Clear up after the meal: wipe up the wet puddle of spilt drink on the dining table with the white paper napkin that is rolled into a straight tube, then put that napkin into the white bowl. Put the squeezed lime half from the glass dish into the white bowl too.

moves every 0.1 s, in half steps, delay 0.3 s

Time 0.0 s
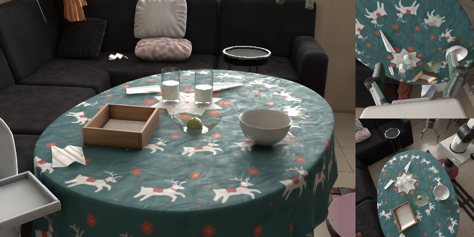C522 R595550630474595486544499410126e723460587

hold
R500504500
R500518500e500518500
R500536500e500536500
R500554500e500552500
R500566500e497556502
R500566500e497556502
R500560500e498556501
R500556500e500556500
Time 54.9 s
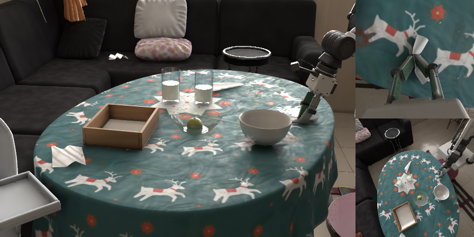C522 R596629573467594498494500600003e683478597

R510502552
R513502553
R518502550
R523502547
R530502543
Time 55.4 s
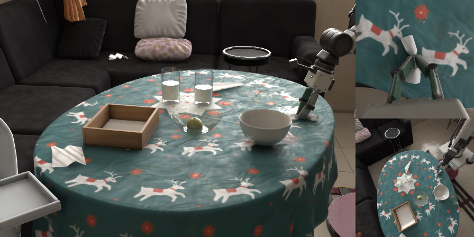C522 R598629584467594497494500600003e687477599

R535502540
R539502537
R537502539
R534502541
R521502543
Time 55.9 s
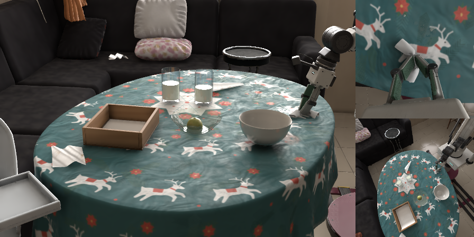C522 R603629593467594498494500600003e693477601

R507502543
R484502535
R465502523
R452502513
R445502502
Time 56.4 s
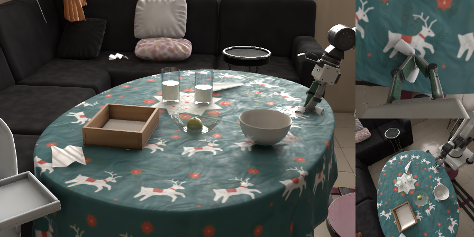C522 R608629601467594497494500600003e697477601

R445504498
R445504493
R445502493
R445502493
R445504493
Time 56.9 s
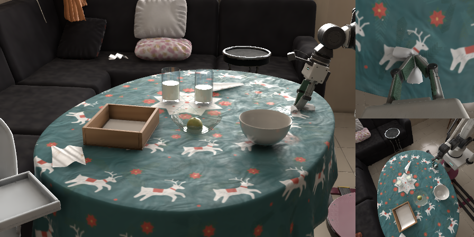C522 R599629603468595498494500600003e687477601

R446504495
R444502496
R445502498
R446504500
R449504500
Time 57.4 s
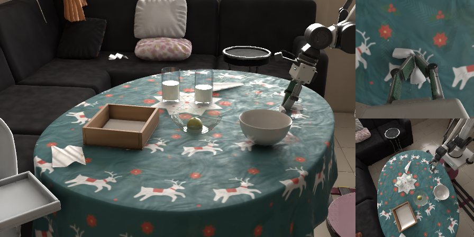C522 R588629602468595498494500600003e678478601

R457502495
R473502486
R497502479
R519504477
R534502487
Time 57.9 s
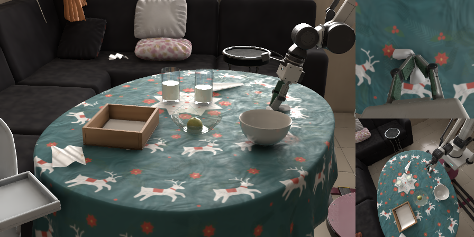C522 R578629601468595498494500600003e671479601

R542502500
R541502518
R542502528
R544502527
R549502520
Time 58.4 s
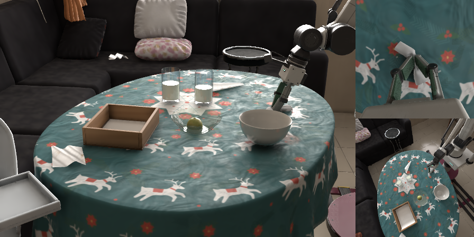C522 R581629598467594498494500600003e674479600

R553502510
R552502502
R538502501
R521502499
hold
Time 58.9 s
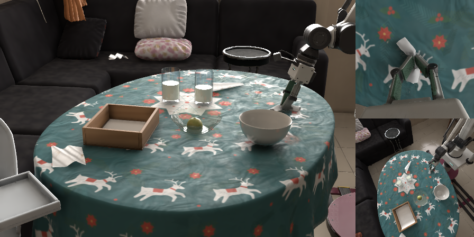C522 R591629603467594498494500600003e683478601

hold
hold
R518502499500502500500
R535502496
R551502495
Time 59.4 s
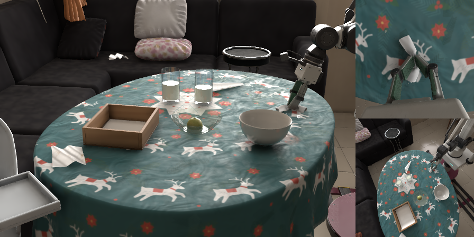C522 R595629603467594498494500600003e685477601

R552502494
R553504492
R551504488
R550504482
R548504479
